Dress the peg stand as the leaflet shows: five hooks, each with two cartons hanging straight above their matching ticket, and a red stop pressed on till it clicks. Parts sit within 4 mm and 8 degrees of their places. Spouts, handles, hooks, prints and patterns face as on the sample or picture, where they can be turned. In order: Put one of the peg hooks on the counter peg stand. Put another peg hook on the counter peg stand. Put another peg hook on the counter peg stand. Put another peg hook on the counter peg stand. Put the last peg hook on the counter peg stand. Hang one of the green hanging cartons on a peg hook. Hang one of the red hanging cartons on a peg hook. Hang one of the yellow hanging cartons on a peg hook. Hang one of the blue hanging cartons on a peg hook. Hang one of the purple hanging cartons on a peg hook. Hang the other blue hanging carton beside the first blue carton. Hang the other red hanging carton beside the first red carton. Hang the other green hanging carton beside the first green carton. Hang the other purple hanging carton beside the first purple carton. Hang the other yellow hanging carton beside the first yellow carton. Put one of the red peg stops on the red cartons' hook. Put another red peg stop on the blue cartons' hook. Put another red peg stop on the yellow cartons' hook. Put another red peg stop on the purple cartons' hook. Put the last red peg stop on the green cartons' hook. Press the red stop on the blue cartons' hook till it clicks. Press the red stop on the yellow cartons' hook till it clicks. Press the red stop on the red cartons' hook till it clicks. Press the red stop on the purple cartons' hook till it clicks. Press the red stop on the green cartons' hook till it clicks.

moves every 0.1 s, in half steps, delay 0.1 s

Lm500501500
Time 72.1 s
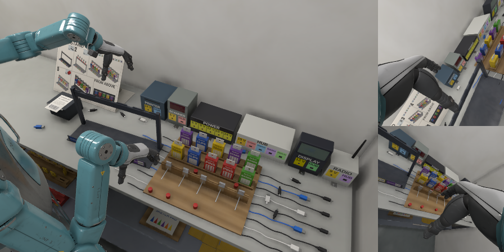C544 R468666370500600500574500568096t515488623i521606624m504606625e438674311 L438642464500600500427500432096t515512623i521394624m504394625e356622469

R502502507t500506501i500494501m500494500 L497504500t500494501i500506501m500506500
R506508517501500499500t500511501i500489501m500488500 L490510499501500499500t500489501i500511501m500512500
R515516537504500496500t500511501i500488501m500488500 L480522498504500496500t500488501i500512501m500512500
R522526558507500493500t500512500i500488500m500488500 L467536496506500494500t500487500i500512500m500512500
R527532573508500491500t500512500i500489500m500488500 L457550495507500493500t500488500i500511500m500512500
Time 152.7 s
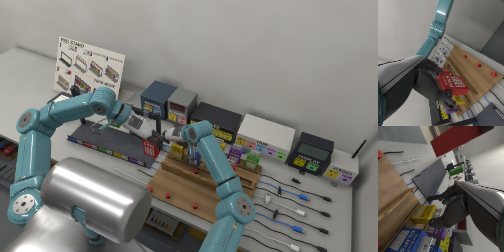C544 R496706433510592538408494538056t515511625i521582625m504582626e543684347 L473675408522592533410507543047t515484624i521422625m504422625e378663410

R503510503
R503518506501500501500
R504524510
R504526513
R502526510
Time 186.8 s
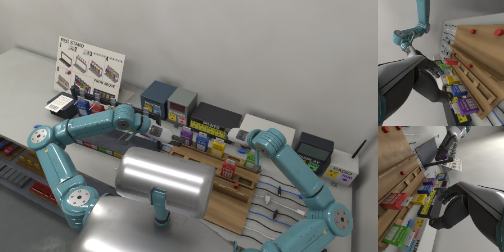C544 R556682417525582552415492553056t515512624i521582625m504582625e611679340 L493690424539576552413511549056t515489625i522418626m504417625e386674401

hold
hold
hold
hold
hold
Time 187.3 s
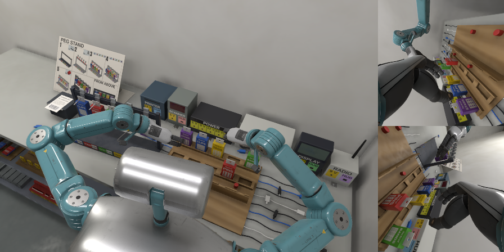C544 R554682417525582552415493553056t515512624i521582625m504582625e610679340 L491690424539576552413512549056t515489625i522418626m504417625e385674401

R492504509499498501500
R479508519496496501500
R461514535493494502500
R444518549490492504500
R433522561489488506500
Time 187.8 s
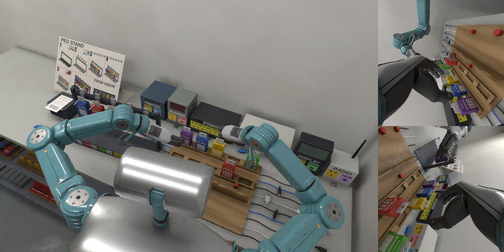C544 R547685424521585549413494550056t515512624i521582625m504582625e604679349 L491690424539576552413512549056t515489625i522418626m504417625e385674401

R429524565489488506500
R426524565489488506500
R428524563489488506500
R436528558490490504500
R448532548493492504500
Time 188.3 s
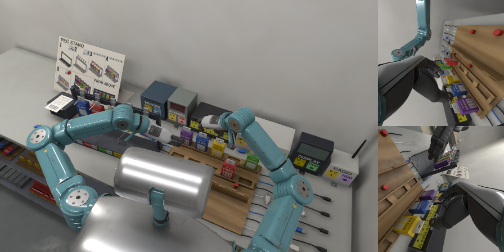C544 R528692441512591540409494541056t515512624i521582625m504582625e586679365 L491690424539576552413511549056t515489625i522418626m504417625e385674401

R468538533494494503500
R485544519
R494544509
R499540504
R501530501
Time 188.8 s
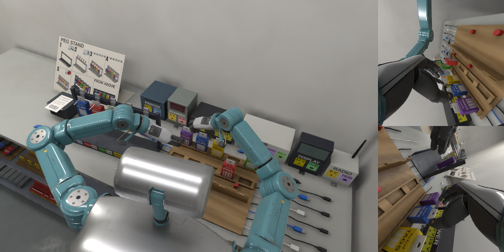C544 R523703446510592538408494538056t515512624i521582625m504582625e581684367 L492690424539576552413512549056t515489625i522418626m504417625e385674401

R501520501
hold
R500504500
hold
hold
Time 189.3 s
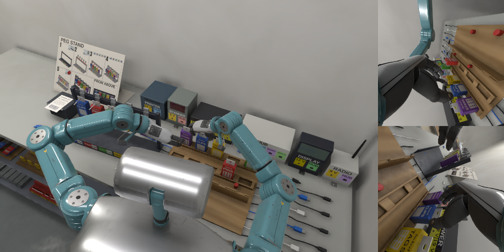C544 R523706446510592538408494538056t515512624i521582625m504582625e581686367 L491690424539576552413512549056t515489625i522418626m504417625e385674401

R501502501
R501508504
R502518507500498500500
R502524510
R502526510
R502524510e499506499
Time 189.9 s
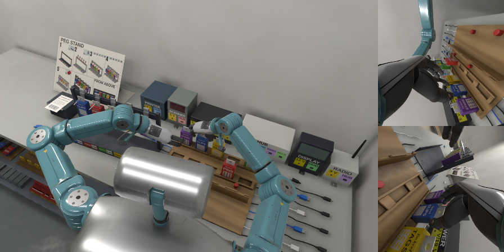C544 R524710448510592539408494538056t515512624i521582625m504582625e580688367 L491690424539576552413512549056t515489625i522418626m504417625e385674401

R502522510e499506499
R503518508e499506499
R500514506
R500508503
hold
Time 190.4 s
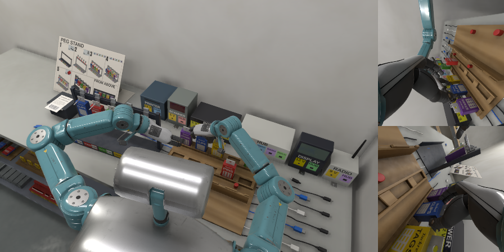C544 R524714450509592539408494538056t515512624i521582625m504582625e580689367 L491690424539576552413512549056t515489625i522418626m504417625e385674401

hold
hold
Rt500503500i500497500m500498500
Rt500505500i500495500m500495500
Rt500505500i500495500
Rt500505500i500495500m500495500
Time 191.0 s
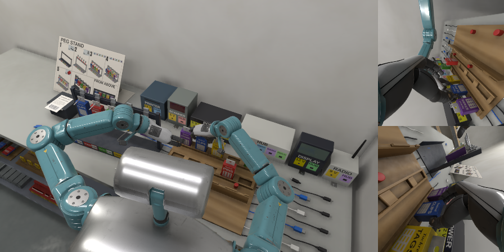C544 R524715450510592539408494538050t515514624i521579625m504579625e580690367 L491690424539576552413512549056t515489625i522418626m504417625e385674401

Rt500502500i500499500m501500500
Rt500507500i500497500m501500500
Rt501508499i500496499m500499499
Rt501509499i500495499m500497499
Ri500494499
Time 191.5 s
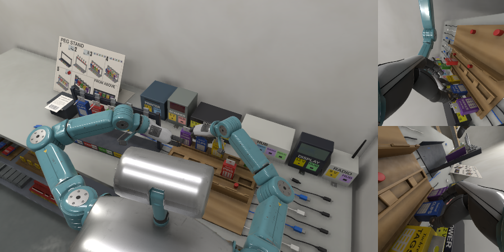C544 R524715450510592539408494538048t515516624i521578625m504579625e580690367 L491690424539576552413512549056t515489625i522418626m504417625e385674401

hold
Rm500497500
R500498500 L503500500
R500494500 L515502495
R500486500 L532504490499498501500
R500472500 L563506481497496503500
R500456500 L590508473496496501500
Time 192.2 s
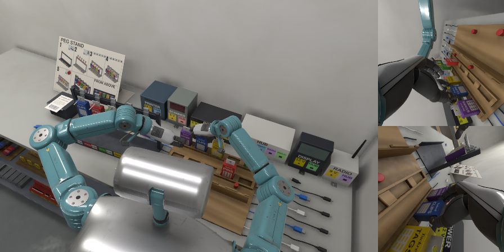C544 R524713450510592538408494538048t515516624i521578625m504578625e580688367 L496690423538576552413511548056t515489625i522418626m504417625e392674406

R501434501 L604510467494496503500
R503412500 L608510466494494503500
R503398497 L610510467497494503500e617486538
R506394491 L610508467497496503500e619484526
R519400477 L608510466494496503500e622490515
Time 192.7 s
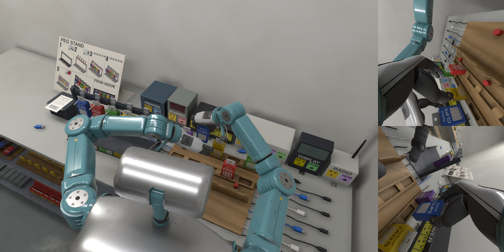C544 R525692449509592539408494537048t515516624i521578625m504578625e578675369 L524693414534580550410510543056t515489625i522418626m504417625e422672417

R536408460 L604512467494494503500e615496505
R551418447 L587520476e593504498
R556422440 L565530485497498500500e565512496
R557426438 L535542495
R558426437 L513548501
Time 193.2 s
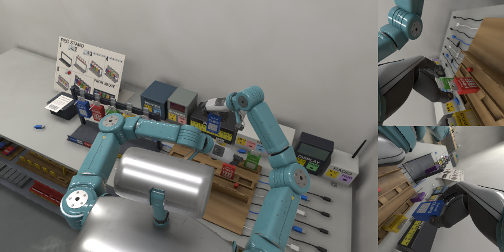C544 R536668437509592539408494538048t515516624i521578625m504578625e588665363 L547699407530583548409510540056t515489625i522418626m504417625e444673417

R558426434e540462464 L503544503
R557426435e535462464 L501532504
R554430441e528464466 L500518503
R547438448
R532458464 L500502500
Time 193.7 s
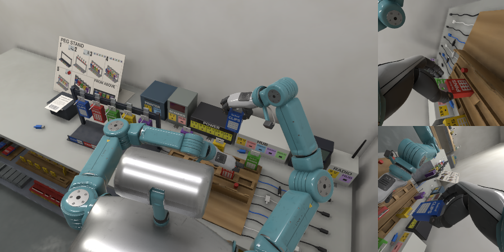C544 R551649420509592539408493537048t515516624i521578625m504578625e596656354 L548707408530582548409510540056t515489625i522418626m504417625e443678417

R518478481
R508490494
hold
hold
hold
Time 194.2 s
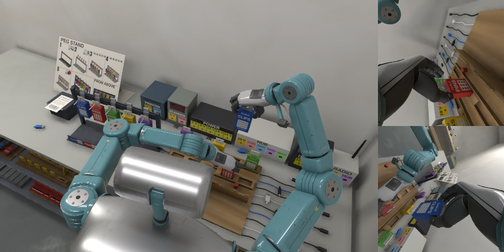C544 R554645416509592539408494537048t515516624i521578625m504578625e597654353 L548708408530582548409510540056t515489625i522418626m504417625e443678417

hold
hold
L497500500
R499500501
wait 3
L501504501
